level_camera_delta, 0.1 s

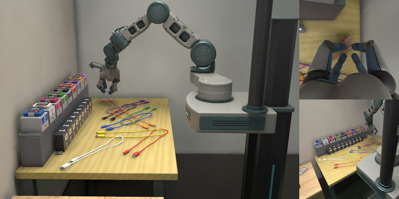R -225 399 1630, -19 87 46, 77 -16 62, 28, tips 0 -24 158, 23 0 157, 0 23 157, -23 0 157. Base. Camera 479, 0 27 96, 100 0 0

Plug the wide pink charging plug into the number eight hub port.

R494512513510500504501t500500500i500500500m500500500r500500500 B500500500
